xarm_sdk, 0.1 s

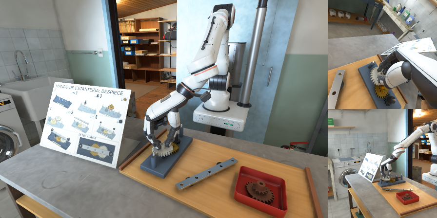R 660 -52 958, 0 1 -100, 51 -86 -1, 10, tips 21 50 176, 34 82 177, 8 82 177, -15 61 79, -32 59 72. Base. Camera 1104 209 1306, -80 -46 -38, -49 87 -2
arm.set_servo_cartesian([659.5, -51.9, 958.0, -179.5, 0.0, 30.9])
arm.set_gripper_position(65)
arm.move_thumb(21.0, 50.3, 175.8)
arm.move_index(34.0, 81.6, 177.3)
arm.move_middle(8.5, 82.3, 177.5)
arm.move_ring(-14.7, 60.9, 78.8)
arm.move_little(-31.7, 59.1, 71.7)
base.move(0.0, 0.0, 0.0)

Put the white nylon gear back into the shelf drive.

arm.set_servo_cartesian([659.5, -52.2, 949.1, -179.6, -0.1, 30.8])
arm.set_gripper_position(0)
arm.move_thumb(20.0, 64.2, 171.3)
arm.move_index(32.0, 75.1, 175.3)
arm.move_middle(8.5, 73.8, 173.5)
arm.move_ring(-14.2, 60.6, 79.0)
arm.move_little(-31.0, 59.1, 71.6)
base.move(0.1, -0.1, 0.0)
